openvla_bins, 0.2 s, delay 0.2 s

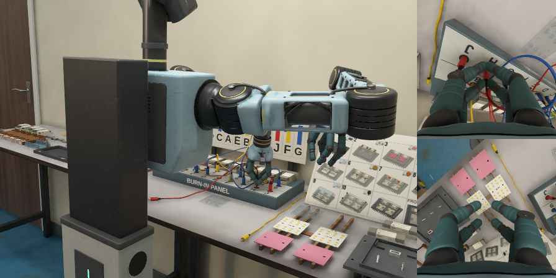R 314 55 1052, -23 96 14, -33 -22 92, 16, tips 19 -16 131, 19 16 131, -19 17 131, -19 -16 131. L 173 137 1335, -4 90 44, -100 -7 4, 0, tips 19 4 131, 19 -5 132, -19 -8 131, -19 8 131. Base. Camera 504, 3 -98 -22

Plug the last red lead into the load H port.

128 128 128 128 128 128 37 128 128 128 128 128 128 128 128 128 128 128 128 128 129 128 128 128 128 0 128 128 128 128 128 128 128 128 128 128 128 128 128 128 128
